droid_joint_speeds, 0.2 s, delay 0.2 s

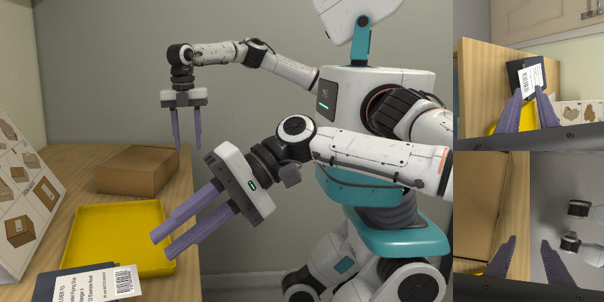R joints 113 9 -110 65 -59 89 -40, 520 -52 936, -9 0 -100, -100 0 9, 49. L joints 123 101 -123 132 -144 64 -24, 478 481 928, 76 31 -57, 53 21 82, 26. Torso joints 268. Base. Camera 382 937 1201, 2 -96 -27, -100 -3 3

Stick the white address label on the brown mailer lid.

[-0.01, -0.01, 0.00, -0.02, 0.00, 0.00, -0.01, 0.61, -0.14, -0.28, -0.14, -0.35, -0.14, -0.28, 0.25, 0.69, 0.000, 0.000, 0.000, 0.00]
